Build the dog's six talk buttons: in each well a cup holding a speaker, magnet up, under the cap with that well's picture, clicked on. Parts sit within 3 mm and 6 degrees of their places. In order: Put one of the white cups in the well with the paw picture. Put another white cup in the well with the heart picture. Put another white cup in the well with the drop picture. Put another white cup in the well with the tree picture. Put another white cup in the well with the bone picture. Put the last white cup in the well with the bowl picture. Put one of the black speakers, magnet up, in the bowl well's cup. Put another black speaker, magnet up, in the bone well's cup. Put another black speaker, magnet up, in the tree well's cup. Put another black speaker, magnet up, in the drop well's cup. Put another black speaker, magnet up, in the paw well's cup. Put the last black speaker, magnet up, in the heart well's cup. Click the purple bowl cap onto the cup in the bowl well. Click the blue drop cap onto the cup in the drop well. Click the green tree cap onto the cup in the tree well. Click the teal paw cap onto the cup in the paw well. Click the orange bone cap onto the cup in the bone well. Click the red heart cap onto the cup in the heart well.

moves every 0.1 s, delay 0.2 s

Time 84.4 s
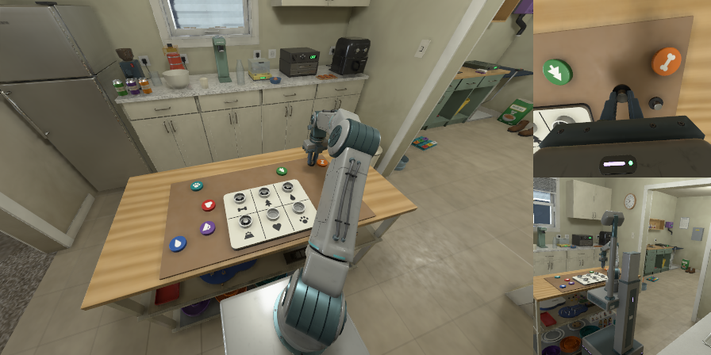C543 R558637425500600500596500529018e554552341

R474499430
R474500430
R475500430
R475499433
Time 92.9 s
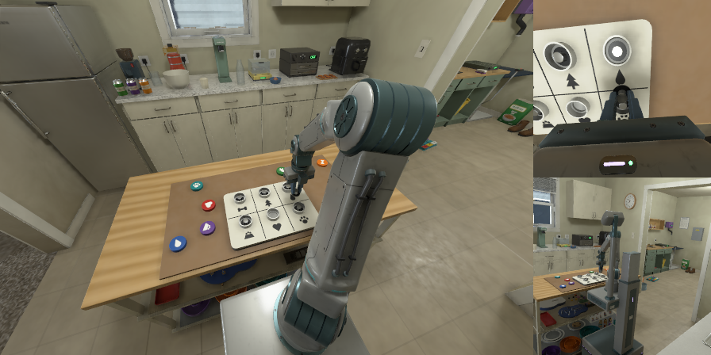C543 R529635373500600500596500530018e538522305

R464501469
R478503482
R488505492
R496507498
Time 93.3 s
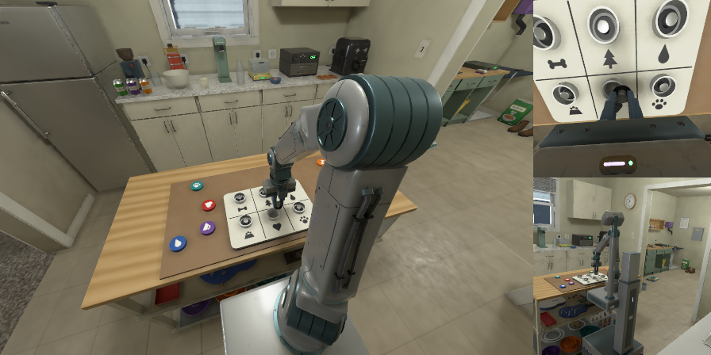C543 R511636357500600500596500530018e530518294

R499508499
R500506500
R500504501
R501502501
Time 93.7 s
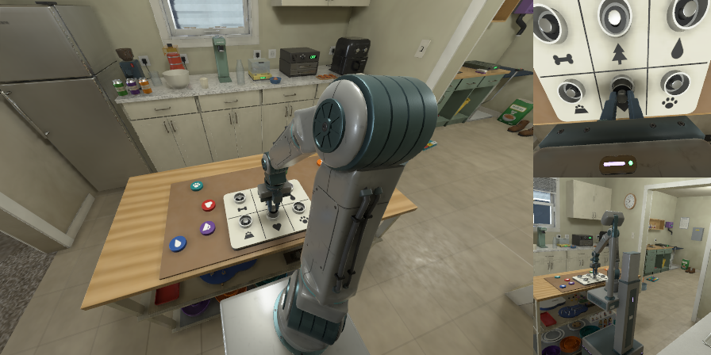C543 R508638354500600500596500530018e529518295

hold
hold
hold
R500504499
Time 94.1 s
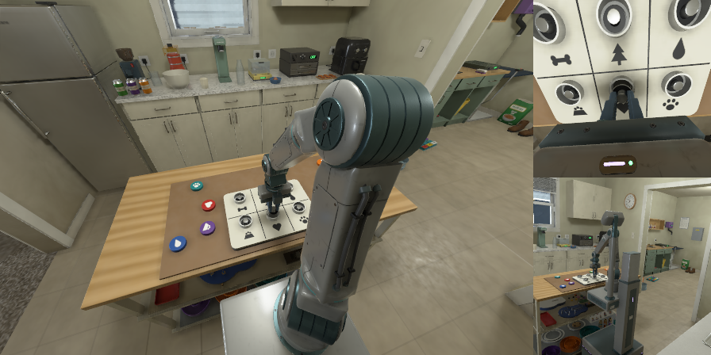C543 R508639355500600500596500530018e529519296

R500509499
R500514500
R500515500
R500514500
R500511500
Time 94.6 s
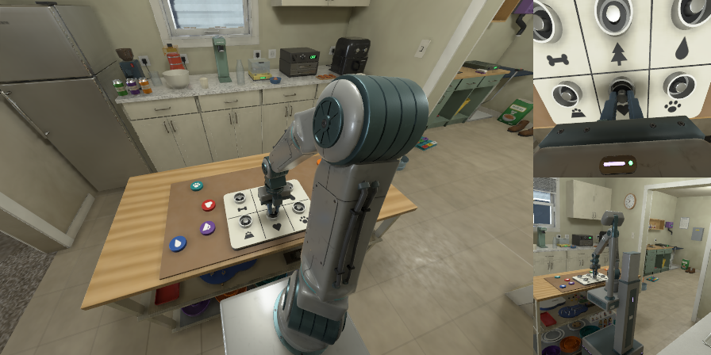C543 R508643354500600500595500530018e530520301

R500509500
R500506500500501500510
R500503500500501499503
hold
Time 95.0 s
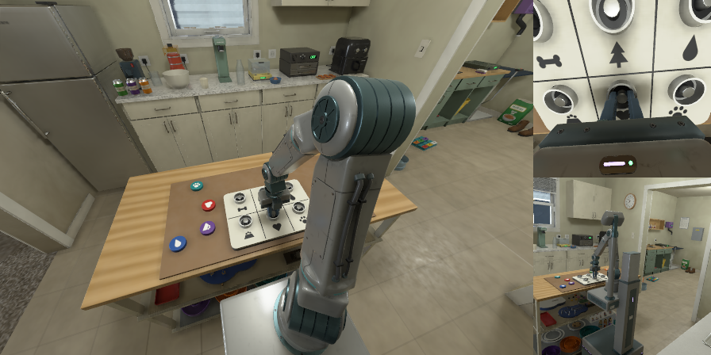C543 R508648354500600500595500530018e531521304

hold
hold
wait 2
R500491500
R500482500
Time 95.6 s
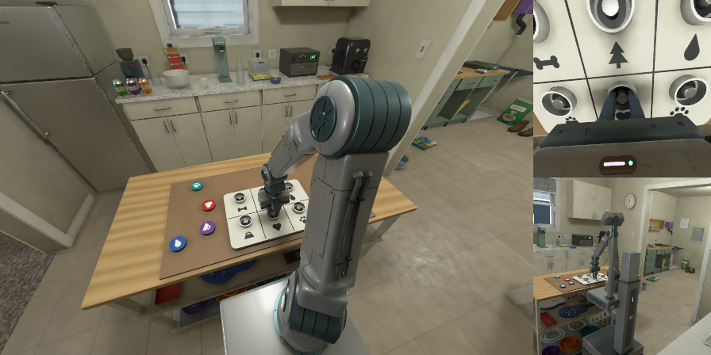C543 R508648354501600500596500529021e530521304

R498481499
R493487498500501501500
R479493496500504501500
R464497493500507500540
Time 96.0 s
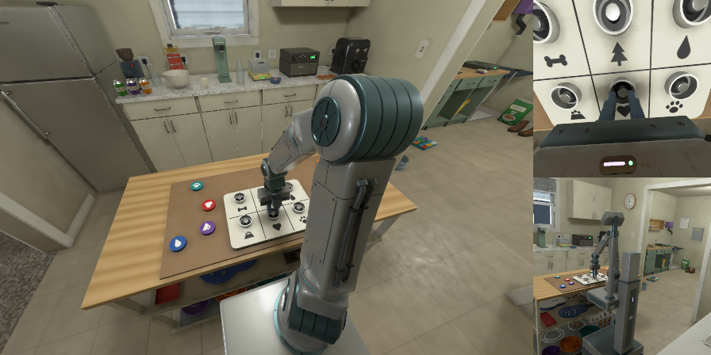C543 R507642354501600500596499529021e530520300

R445500489500510499540
R433501487500513500538e483505515
R426500486500514500500
R426500486500515500500
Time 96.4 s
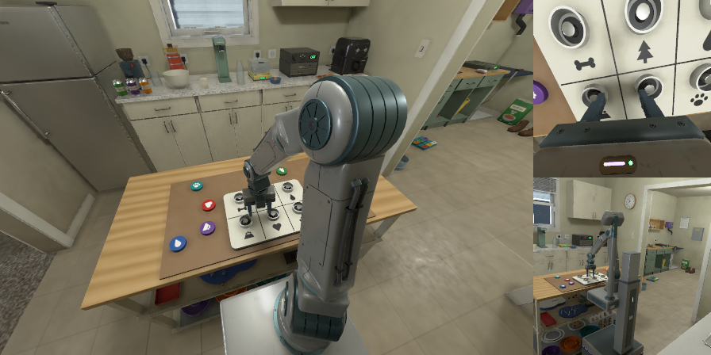C543 R491641351501600500598499518074e525520299

R426500485500514500500
R428501485500514501500
R438501487500512501500
R451502490500510500500
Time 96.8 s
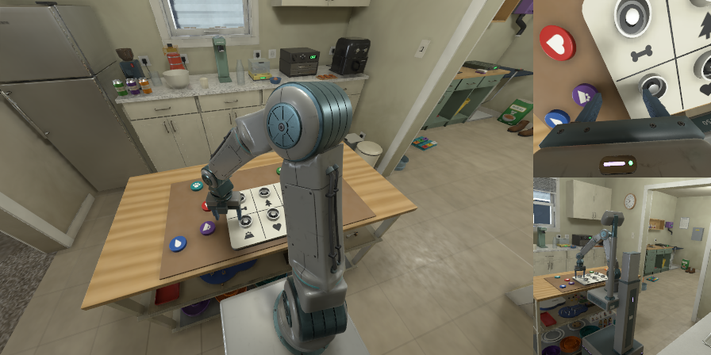C543 R461641345501600500600499498074e515523307

R470504494500506500500
R486506498
R496506500500501501500
R499505500
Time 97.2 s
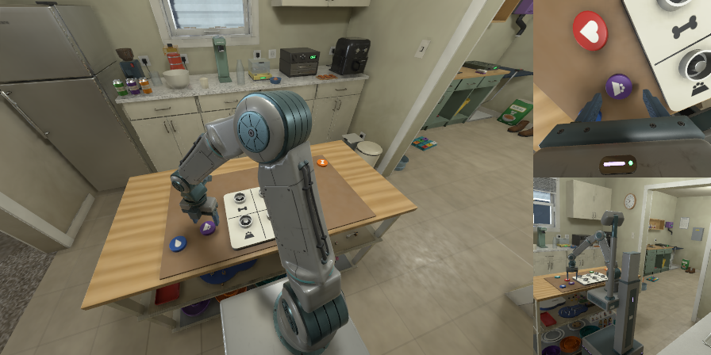C543 R443643341501600500599499486074e504527311

R500503500
hold
hold
hold
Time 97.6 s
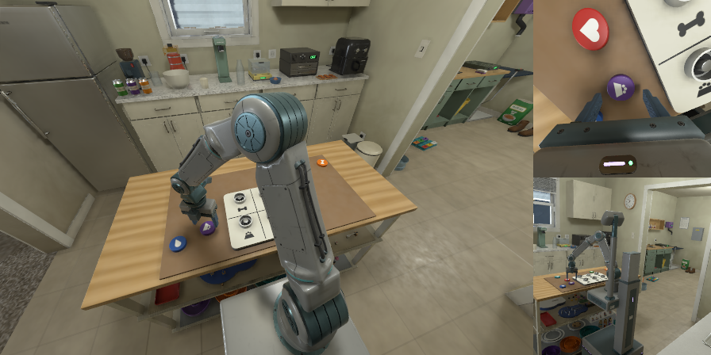C543 R443644341500600500599500486074e502528313

R499506500
R499513501
R499519501
R500520501e493509512
R500516500e495507510
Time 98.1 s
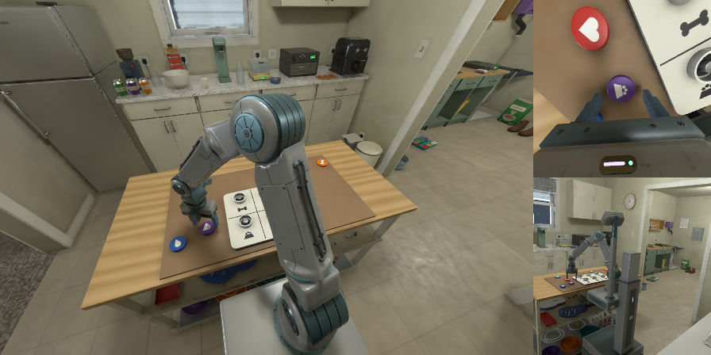C543 R442648342500600500599500486074e500530315

R500510500e497505506
R500504500
hold
hold
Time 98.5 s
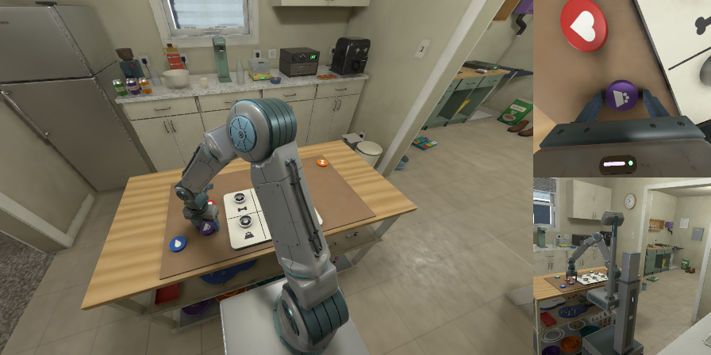C543 R442653342500600500599500486074e499532318

R500500500500500500475
hold
hold
hold
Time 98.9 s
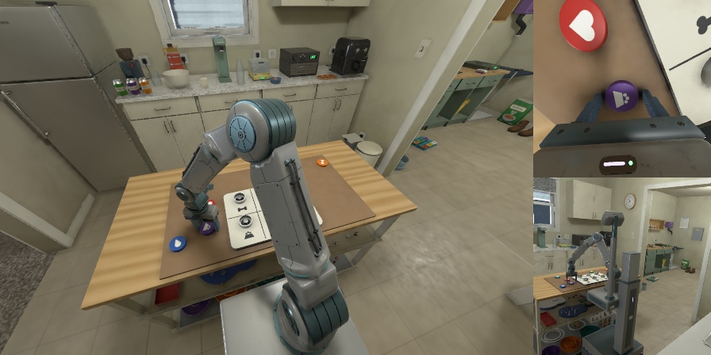C543 R442653342500600500599500486058e499532318

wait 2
R504490500500494500500
R509479500499486500500
R518465501497473500500
R525460502495462500500
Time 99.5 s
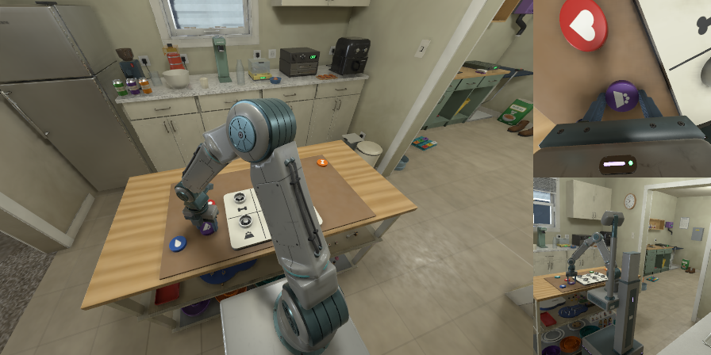C543 R443652342500600500599500489058e500532317

R531468503495454499500
R533483502495450498500
R534494502495448496500e523499505
R535498503495447496500
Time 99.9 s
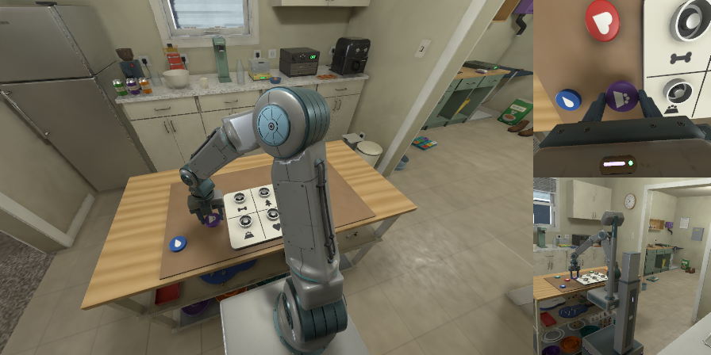C543 R452638343502600496593500536058e512526313

R536500504496447495500
R535500505497448495500
R533499505499451495500
R530499505500455495500
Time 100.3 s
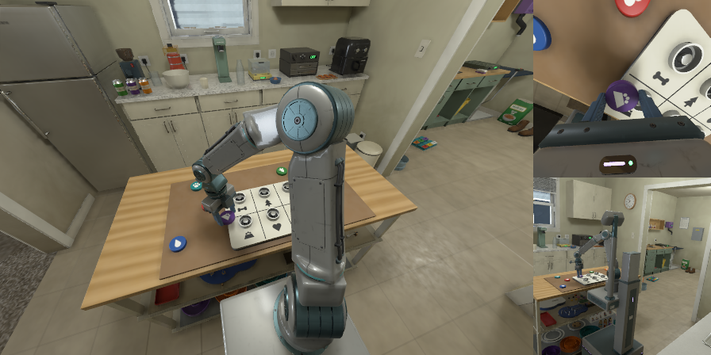C543 R466637344511599494546500589058e521526314

R522501503500466496500
R514504502500478497500
R506507501500489499500
R502509501
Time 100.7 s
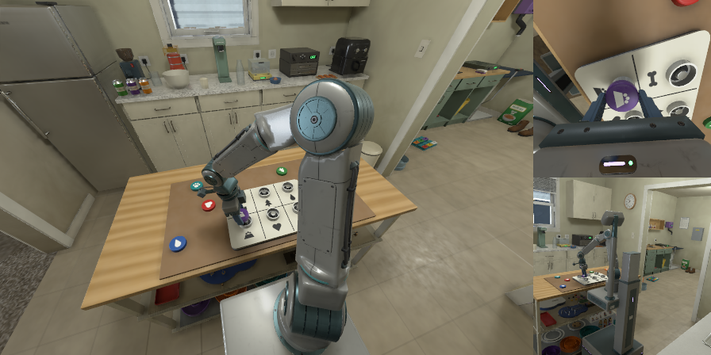C543 R478637346520598503483500598058e526524310

R500508500
R500506500
hold
R500501500
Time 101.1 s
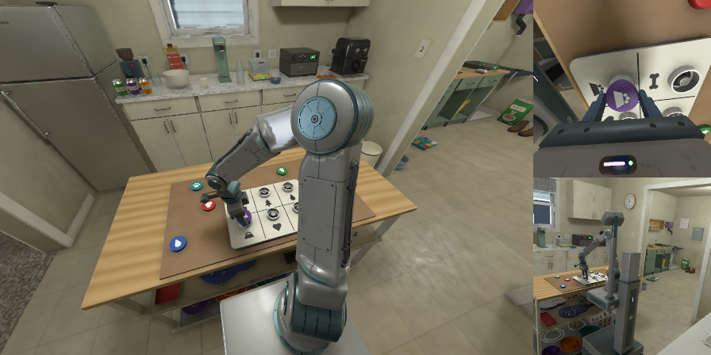C543 R479640346520598505476500597058e526524312

hold
hold
R500502500
R500505500e501504507
R500506500500500499500
